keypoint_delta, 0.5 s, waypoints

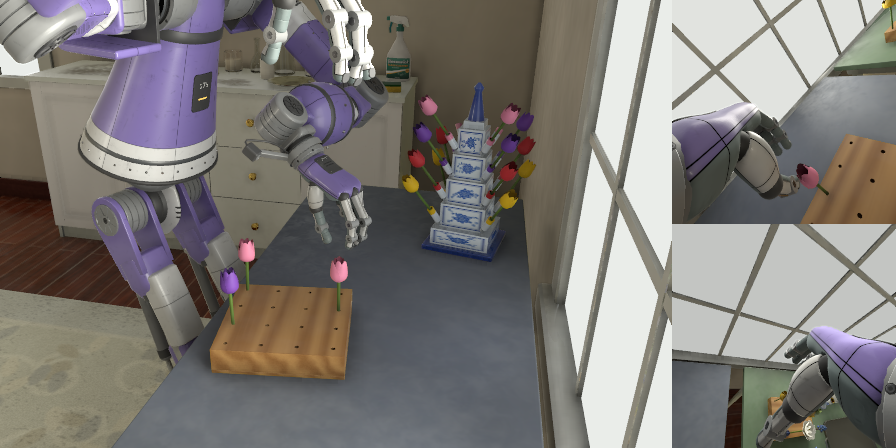R -20 96 593, 0 100 0, 73 0 -68, 96, tips 15 -12 123, 21 106 124, 4 106 125, -13 107 122. L 9 443 952, 14 99 -9, -78 17 60, 37, tips 15 -21 124, 24 -73 125, 6 -73 125, -10 -40 66. Base. Camera 622, 0 40 92, 100 -1 0

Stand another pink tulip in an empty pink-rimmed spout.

R500500500 L499552497504499496497500501t500500500i500499500r500500499 B500500500
